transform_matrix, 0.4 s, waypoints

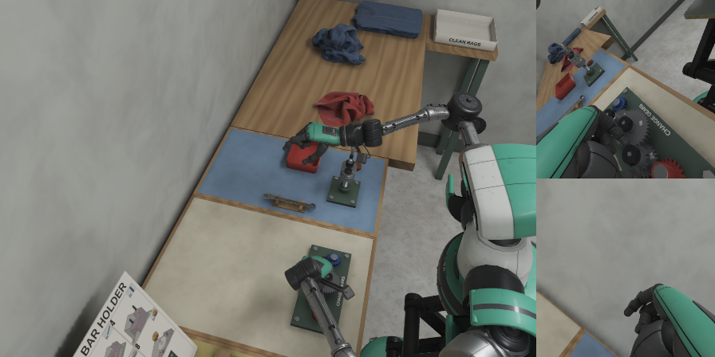R 563 -241 231, 61 10 -79, 78 13 61, 39, tips 15 9 124, 16 84 126, 6 43 74, -10 40 66, -22 40 60. L 421 80 72, 0 0 -100, 20 98 0, 17, tips 15 -24 124, 15 -69 125, 6 -44 74, -10 -40 66, -22 -39 59. Base. Camera 404 799 1142, 16 -70 -70, -96 -26 4
right matrix: -0.162 0.779 0.606 0.563 0.987 0.130 0.096 -0.241 -0.004 0.613 -0.790 0.231; gripper: 0.039; thumb: 0.015 0.009 0.124; index: 0.016 0.084 0.126; middle: 0.006 0.043 0.074; ring: -0.010 0.040 0.066; little: -0.022 0.040 0.060
left matrix: -0.979 0.202 0.003 0.421 0.202 0.979 -0.004 0.080 -0.004 -0.004 -1.000 0.072; gripper: 0.017; thumb: 0.015 -0.024 0.124; index: 0.015 -0.069 0.125; middle: 0.006 -0.044 0.074; ring: -0.010 -0.040 0.066; little: -0.022 -0.039 0.059
base: 0.000 0.000 0.000

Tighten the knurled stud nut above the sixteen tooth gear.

right matrix: -0.161 0.780 0.605 0.564 0.987 0.130 0.096 -0.242 -0.004 0.613 -0.790 0.231; gripper: 0.040; middle: 0.006 0.044 0.073; little: -0.021 0.040 0.060
left matrix: -0.979 0.203 0.001 0.421 0.203 0.979 -0.002 0.080 -0.001 -0.002 -1.000 0.072; gripper: 0.012; thumb: 0.015 -0.029 0.124; index: 0.015 -0.065 0.125; middle: 0.006 -0.044 0.075; ring: -0.010 -0.041 0.066; little: -0.021 -0.039 0.059
